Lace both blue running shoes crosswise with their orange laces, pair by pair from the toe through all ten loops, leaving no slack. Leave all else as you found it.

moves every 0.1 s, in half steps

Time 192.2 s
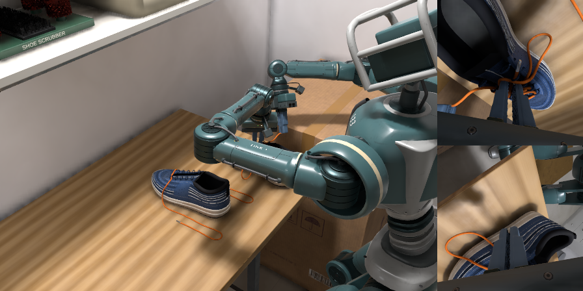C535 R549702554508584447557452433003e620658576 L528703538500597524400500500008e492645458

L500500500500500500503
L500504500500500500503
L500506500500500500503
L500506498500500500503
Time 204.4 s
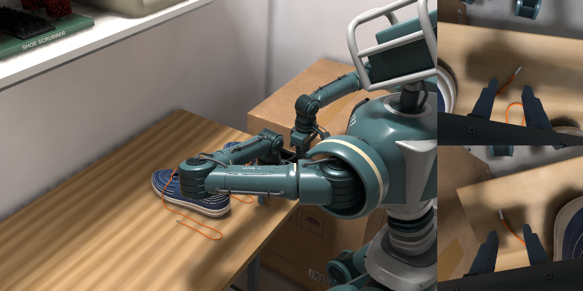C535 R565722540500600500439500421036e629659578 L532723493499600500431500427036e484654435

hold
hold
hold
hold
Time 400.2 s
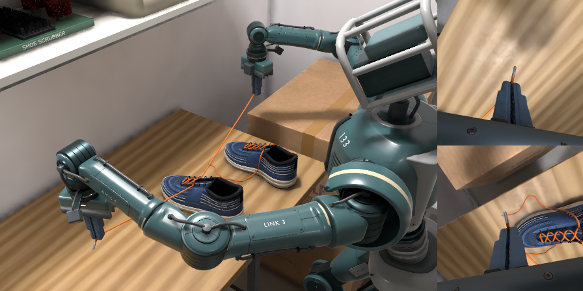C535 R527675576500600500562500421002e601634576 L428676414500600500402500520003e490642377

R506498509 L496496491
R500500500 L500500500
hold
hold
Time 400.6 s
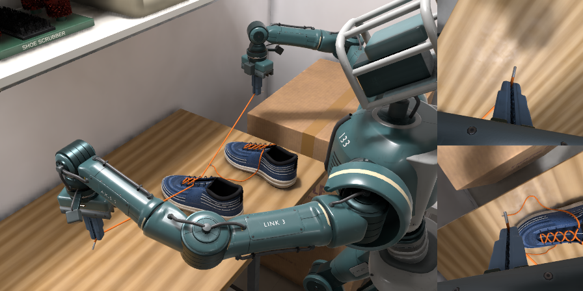C535 R527675576500600500562500421002e601634577 L427676414500600500402500520003e490642377

hold
hold
hold
hold
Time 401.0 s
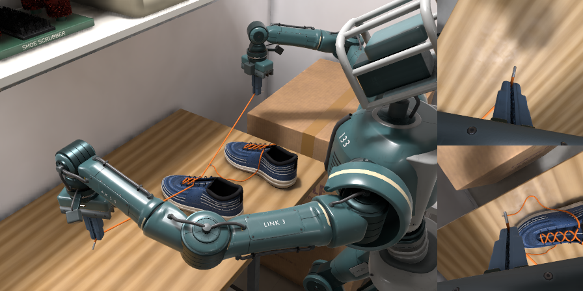C535 R527675576500600500562500421002e601634577 L427676414500600500402500520003e490642377

hold
hold
hold
hold
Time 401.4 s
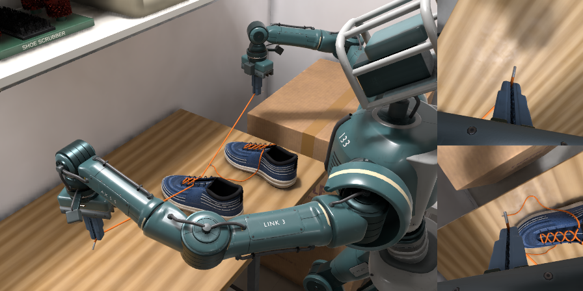C535 R527675576500600500562500421002e601634576 L427676414500600500402500520003e490642377

hold
hold
hold
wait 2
R483456472508506514500 L513502531
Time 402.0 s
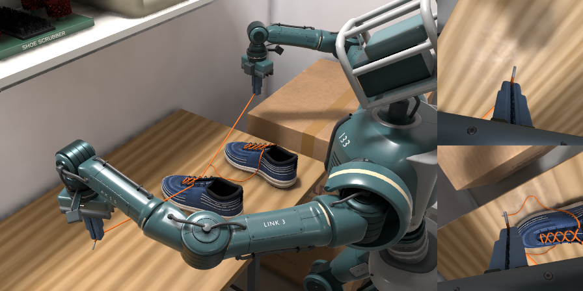C535 R527675576500600500562500421002e601634576 L427676414500600500402500520003e490642377

R463414446517514528500 L523502563
R454402428521520542500 L528502578
R449416423518522554500 L527504576
R446434417515524562500e507478495 L527504576
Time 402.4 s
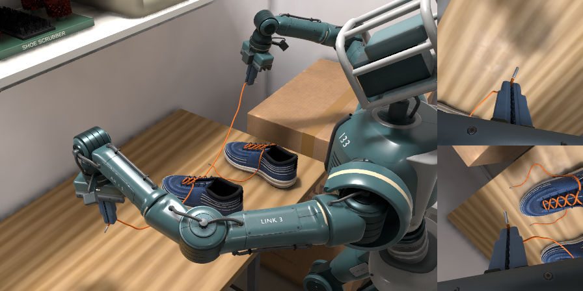C535 R518656563473595515547527416002e601629575 L433677429500600500402500520003e489643383

R442450408507526558500 L527502576
R437476399493528539500 L527502576
R432500396476528518500 L527504576e494492544
R428522403467532500500 L527504576e496494546
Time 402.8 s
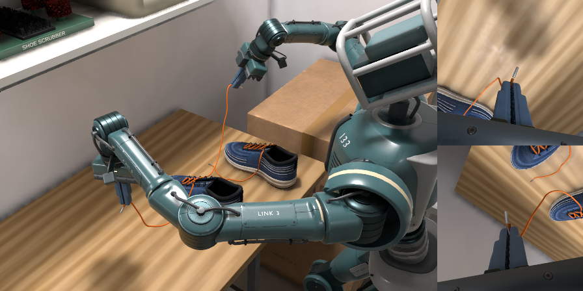C535 R505650542450584521519534408002e591624572 L439678445500600500402500520003e488643391

R429540414464536487500 L527502576e497496550
R429560434468542476500 L527504574
R428576450472548466500 L525504574
R430582461474550463500 L524506566504500499500
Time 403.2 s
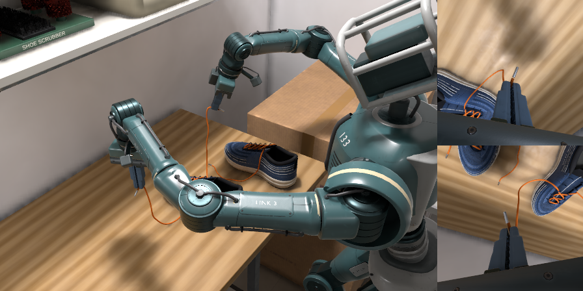C535 R489662526470595511492510401002e568625560 L445678461500600500402500520002e488643402

R438582464476552463500 L524508557509502498500
R448574460481556470500 L524510545513500494500
R460566454486558477500e437530423 L522512535516500493500
R475558449490560488500e458522443 L520516524520500491500
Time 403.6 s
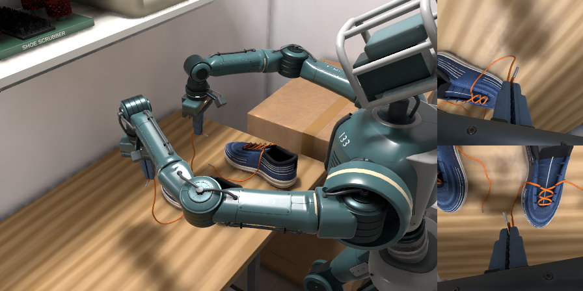C535 R478678517497600503454501411002e549632542 L450680472504600509402502520002e488646406

R484550442495562495500 L519518516526500491500
R491544439498562500500 L520520504530498489500
R495544438500562500500 L518520493533498488500
R498542447500552500500 L517522487537500487500
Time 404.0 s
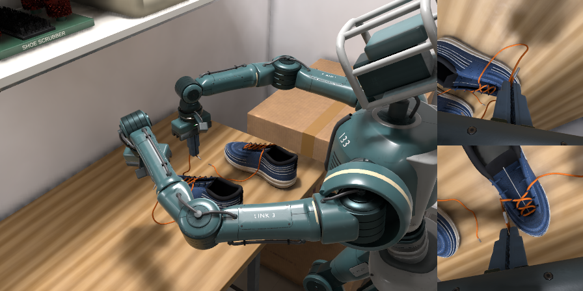C535 R475689504500600500419500441002e544637534 L454684473511595529402506520002e488654396

R498538457500540502500 L515522484537500485500
R499534471500522502500 L515522483537500485500e517544432
R499530482500508500500 L515518484535500486500
R499518492 L510512490522500492500
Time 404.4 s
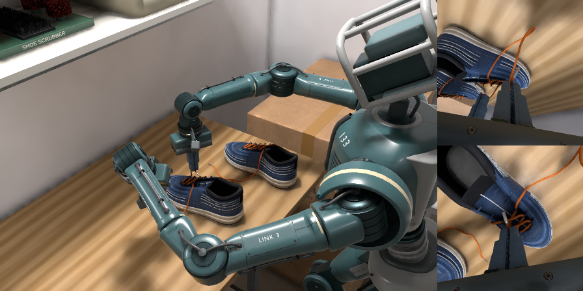C535 R475696497500600500410500457002e542640531 L458689469521582554403510522002e491664382

L503504496
hold
L500498500500500500500
hold
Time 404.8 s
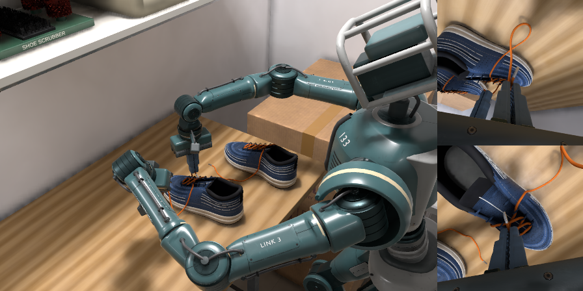C535 R475697497500600500410500457002e542641530 L458689469522579557403511522002e492665381

hold
hold
hold
hold
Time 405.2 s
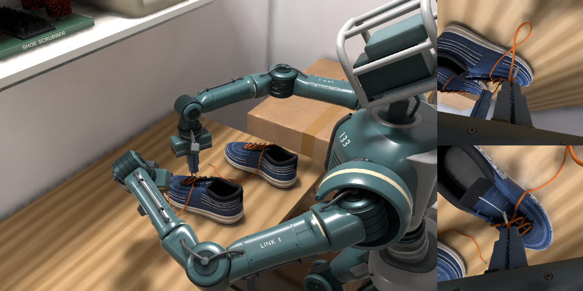C535 R475697497500600500410500457002e542641530 L458689469522579557403511522002e492665381

hold
hold
hold
hold
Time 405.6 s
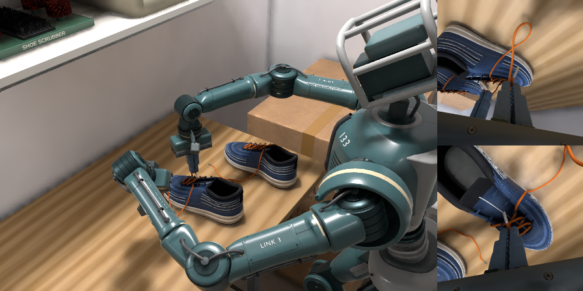C535 R475697497500600500410500457002e542641530 L458689469522579557403511522002e492665381

hold
hold
R500506498506510503500
R499510496511520504500
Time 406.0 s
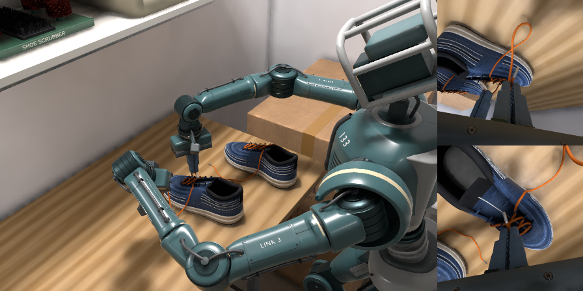C535 R475697497499600502408500460002e542641530 L458689469522579557403511522002e492665381

R499512494513524506500
R499512496511522506500
R498508498508512503500
hold
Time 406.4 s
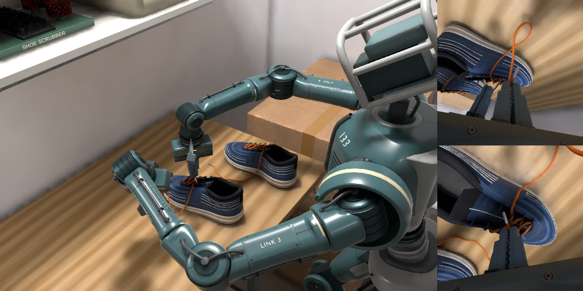C535 R475700496497599510404500474002e541641528 L458689469522579557403511522002e492665381

hold
hold
hold
R502502498
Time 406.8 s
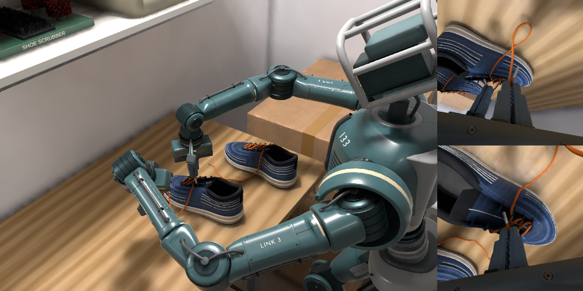C535 R475700496497599510404500474002e541641528 L458689469522579557403511522002e492665381

R505504497498498498500
R509504496e502494502
R509502494
R507502493 L500500500
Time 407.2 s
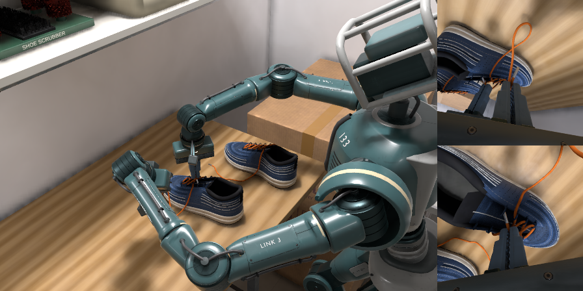C535 R476700495498600510404500473002e541640529 L458689469522579557403511522002e492665381

R503502492
hold
R500502498502502500500
R502504500512512502500
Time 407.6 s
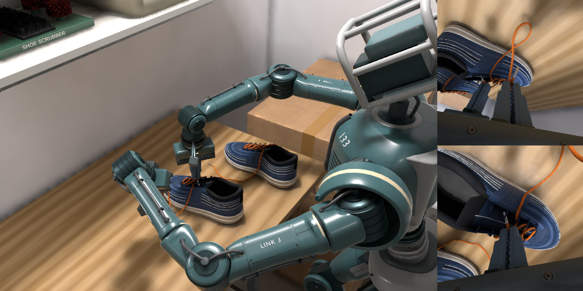C535 R477701494498599510404501473002e541640528 L458689469522579557403511522002e492665381

R504504503524522504500
R506504503528526503500
R506504501528528503500
R506504499530528504500
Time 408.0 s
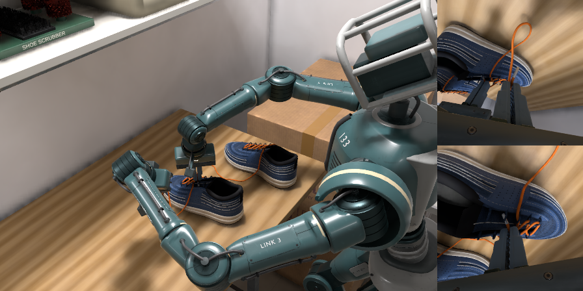C535 R478702495499596528400502492002e539639522 L458689469522579557403511522002e492665381

R505504497528526503500
R503502492516516503500
R504500491500506502500
R503500492480498500500
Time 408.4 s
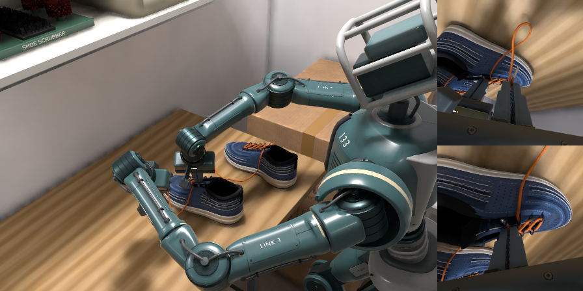C535 R479702493502592539400500504002e538640515 L458689469522579557403511522002e492665381

R501504494464494499500
R501506496457494500500
R501504496459494501500e516508556
R501500496476496500500
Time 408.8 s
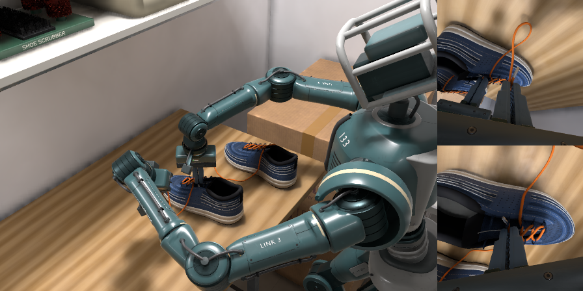C535 R479703492500599512400500500002e541641527 L458689469522579557403511522002e492665381

hold
hold
hold
hold
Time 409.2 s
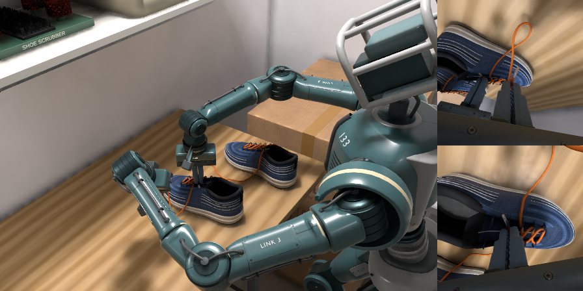C535 R479703492500600509400500499002e541641528 L458689469522579557403511522002e492665381

hold
hold
hold
hold
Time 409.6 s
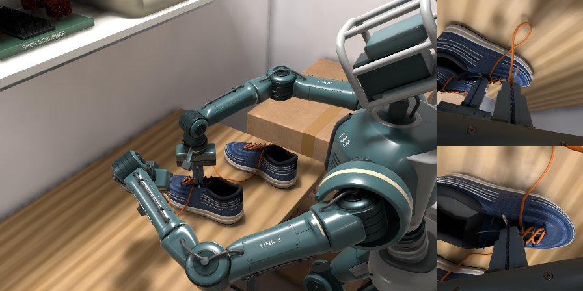C535 R479703492500600509400500499002e541641528 L458689469522579557403511522002e492665381

hold
hold
hold
hold
